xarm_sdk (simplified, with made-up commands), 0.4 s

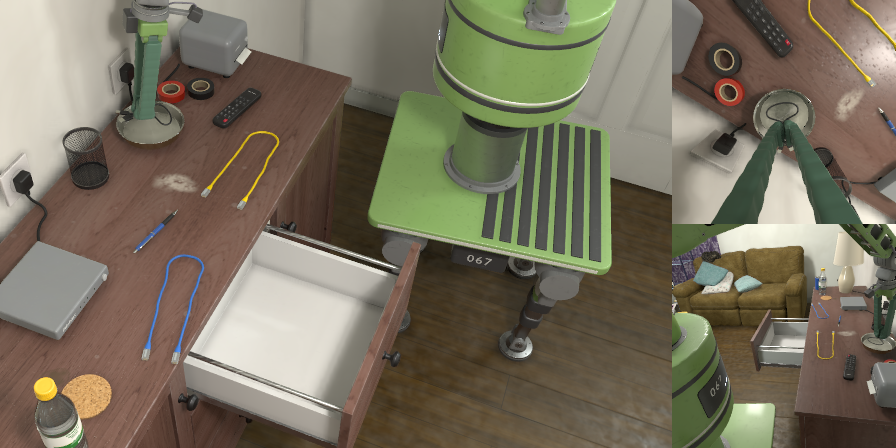R 766 369 283, 14 10 -99, -60 80 0, 0. Camera 166 1529 1336, 10 -67 -74, -97 -22 7
arm.set_servo_cartesian([766.3, 369.3, 283.3, -179.8, 9.8, -142.8])
arm.set_gripper_position(0)

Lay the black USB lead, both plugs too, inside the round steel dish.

arm.set_servo_cartesian([756.6, 366.8, 255.5, -180.0, 4.6, -142.8])
